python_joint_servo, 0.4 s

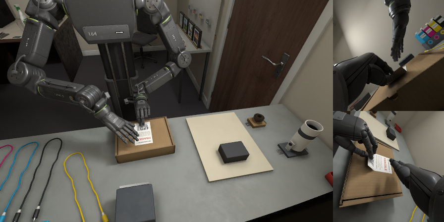R joints 42 27 -71 97 43 -55 9, 462 8 90, -2 -3 -100, 56 83 -4, 25, tips 46 87 63, 23 120 81, 4 128 85, -15 122 82, -34 103 71. L joints 4 33 -68 103 -77 -68 107, 415 102 81, 77 1 -64, -64 -2 -77, 0, tips 13 -34 103, 19 -42 105, 5 -43 104, -9 -36 47, -18 -35 43. Torso joints 880. Base. Camera 948 115 650, -72 14 -68, 19 98 0
right.servo_j([0.732, 0.464, -1.232, 1.693, 0.743, -0.960, 0.157])
right.gripper.move(0.025)
right.move_thumb(0.046, 0.087, 0.063)
right.move_index(0.023, 0.120, 0.081)
right.move_middle(0.004, 0.128, 0.085)
right.move_ring(-0.015, 0.122, 0.082)
right.move_little(-0.034, 0.103, 0.071)
left.servo_j([0.071, 0.583, -1.191, 1.799, -1.350, -1.179, 1.866])
left.gripper.move(0.000)
left.move_thumb(0.013, -0.034, 0.103)
left.move_index(0.019, -0.042, 0.105)
left.move_middle(0.005, -0.043, 0.104)
left.move_ring(-0.009, -0.036, 0.047)
left.move_little(-0.018, -0.035, 0.043)
torso.move(0.880)
base.move(0.000, 0.000, 0.000)

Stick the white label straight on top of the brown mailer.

right.servo_j([0.717, 0.390, -1.282, 1.565, 0.779, -0.865, 0.028])
right.gripper.move(0.024)
right.move_thumb(0.046, 0.088, 0.063)
right.move_index(0.023, 0.120, 0.082)
right.move_middle(0.004, 0.128, 0.086)
right.move_little(-0.034, 0.103, 0.072)
left.servo_j([0.068, 0.581, -1.193, 1.793, -1.353, -1.180, 1.870])
left.move_thumb(0.013, -0.044, 0.099)
left.move_index(0.018, -0.036, 0.103)
left.move_middle(0.005, -0.039, 0.101)
